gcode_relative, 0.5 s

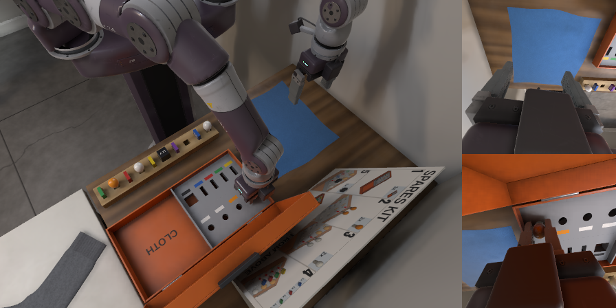R 518 33 41, 0 0 -100, 13 -99 0, 23. L 393 268 192, 0 0 -100, 0 -100 0, 94. Base. Camera 698 -140 710, -41 24 -88, 50 87 0

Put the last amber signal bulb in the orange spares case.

T1 G91 G1 X0.1 Y-0.1 Z2.4 A-0.2 B0.2 C0.0 S38.1
